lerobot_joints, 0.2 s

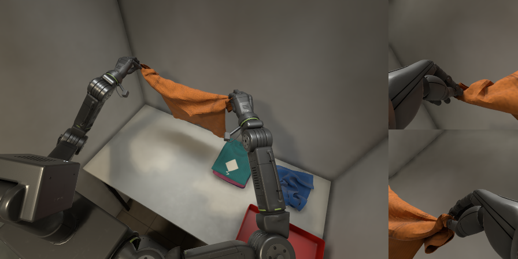R joints 80 56 -59 95 93 -22 -6, 643 -176 549, 63 51 -59, 45 37 81, 0, tips 13 38 102, 19 48 105, 3 50 107, -11 43 102, -23 45 92. L joints 52 36 -18 111 15 -60 30, 646 253 549, 83 -1 -55, -55 1 -83, 0, tips 11 -43 103, 20 -36 103, 3 -46 107, -10 -38 102, -23 -40 92. Torso joints 820. Base. Camera 101 -329 1069, 54 31 -78, 49 -87 -1
{"right_j1.pos": 80.3, "right_j2.pos": 56.1, "right_j3.pos": -59.1, "right_j4.pos": 95.4, "right_j5.pos": 92.6, "right_j6.pos": -22.0, "right_j7.pos": -5.8, "right_grip.pos": 0, "right_thumb_x.pos": 12.6, "right_thumb_y.pos": 38.2, "right_thumb_z.pos": 101.8, "right_index_x.pos": 18.5, "right_index_y.pos": 48.4, "right_index_z.pos": 105.2, "right_middle_x.pos": 3.4, "right_middle_y.pos": 49.8, "right_middle_z.pos": 106.5, "right_ring_x.pos": -10.8, "right_ring_y.pos": 42.9, "right_ring_z.pos": 102.1, "right_little_x.pos": -23.1, "right_little_y.pos": 44.7, "right_little_z.pos": 91.6, "left_j1.pos": 52.3, "left_j2.pos": 36.0, "left_j3.pos": -17.7, "left_j4.pos": 111.1, "left_j5.pos": 15.3, "left_j6.pos": -60.2, "left_j7.pos": 29.9, "left_grip.pos": 0, "left_thumb_x.pos": 11.4, "left_thumb_y.pos": -42.7, "left_thumb_z.pos": 103.3, "left_index_x.pos": 20.0, "left_index_y.pos": -36.0, "left_index_z.pos": 103.4, "left_middle_x.pos": 3.0, "left_middle_y.pos": -46.3, "left_middle_z.pos": 107.3, "left_ring_x.pos": -10.2, "left_ring_y.pos": -38.5, "left_ring_z.pos": 102.3, "left_little_x.pos": -22.8, "left_little_y.pos": -39.8, "left_little_z.pos": 91.7, "t1.pos": 820.5, "forward.pos": 0.0, "left.pos": 0.0, "turn_left.pos": 0.0}

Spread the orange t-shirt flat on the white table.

{"right_j1.pos": 80.1, "right_j2.pos": 55.3, "right_j3.pos": -59.0, "right_j4.pos": 94.2, "right_j5.pos": 93.3, "right_j6.pos": -22.2, "right_j7.pos": -7.0, "right_grip.pos": 0, "right_thumb_x.pos": 14.7, "right_thumb_y.pos": 52.0, "right_thumb_z.pos": 95.3, "right_index_x.pos": 17.0, "right_index_y.pos": 37.4, "right_index_z.pos": 101.1, "right_middle_x.pos": 3.4, "right_middle_y.pos": 41.6, "right_middle_z.pos": 101.8, "right_ring_x.pos": -10.8, "right_ring_y.pos": 43.0, "right_ring_z.pos": 102.0, "right_little_x.pos": -23.0, "right_little_y.pos": 44.8, "right_little_z.pos": 91.6, "left_j1.pos": 52.5, "left_j2.pos": 35.6, "left_j3.pos": -18.1, "left_j4.pos": 109.9, "left_j5.pos": 15.1, "left_j6.pos": -59.5, "left_j7.pos": 29.7, "left_grip.pos": 0, "left_thumb_x.pos": 15.0, "left_thumb_y.pos": -61.2, "left_thumb_z.pos": 93.9, "left_index_x.pos": 16.5, "left_index_y.pos": -30.4, "left_index_z.pos": 100.2, "left_middle_x.pos": 3.7, "left_middle_y.pos": -35.8, "left_middle_z.pos": 101.9, "left_ring_x.pos": -10.1, "left_ring_y.pos": -39.1, "left_ring_z.pos": 102.2, "left_little_x.pos": -22.7, "left_little_y.pos": -39.8, "left_little_z.pos": 91.7, "t1.pos": 820.5, "forward.pos": -0.6, "left.pos": 0.0, "turn_left.pos": 0.0}
